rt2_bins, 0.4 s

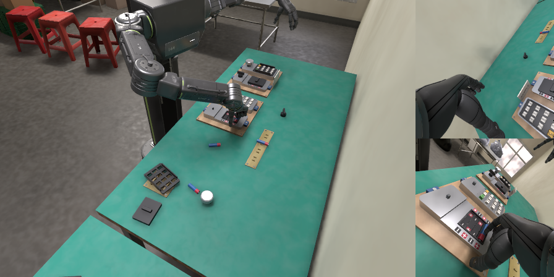R 477 -27 45, 3 -8 -100, -31 95 -9, 36, tips 13 6 104, 12 73 105, 5 37 62, -8 33 55, -18 33 50. L 326 465 265, 0 0 -100, -100 0 0, 81, tips 13 10 103, 18 -89 104, 3 -90 105, -11 -90 102, -24 -88 86. Base. Camera 985 -664 763, -51 48 -72, 69 73 0

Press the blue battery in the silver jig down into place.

0 129 128 140 128 128 126 134 128 127 128 129 130 128 128 128 128 128 128 128 128 128 128 129 128 128 128 128 128 0 128 128 128 128 128 128 128 128 128 128 128 128 128 128 128 128 128 128
